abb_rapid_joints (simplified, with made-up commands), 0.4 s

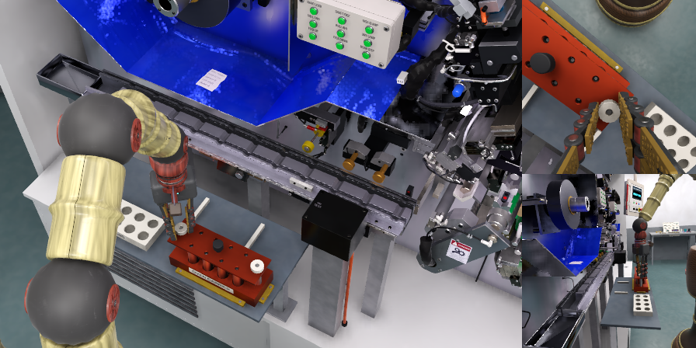R joints -41 19 37 90 0 35 -18, 444 358 115, -2 -1 -100, -85 52 1, 27. Torso joints 260. Base. Camera -29 -457 1428, 42 47 -78, 73 -68 -2
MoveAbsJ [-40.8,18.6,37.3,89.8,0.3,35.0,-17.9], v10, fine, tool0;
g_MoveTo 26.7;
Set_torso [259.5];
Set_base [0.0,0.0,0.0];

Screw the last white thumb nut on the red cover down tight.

MoveAbsJ [-40.8,18.4,37.4,90.1,0.4,34.2,37.7], v10, fine, tool0;
g_MoveTo 0.0;
Set_base [0.0,0.1,0.0];
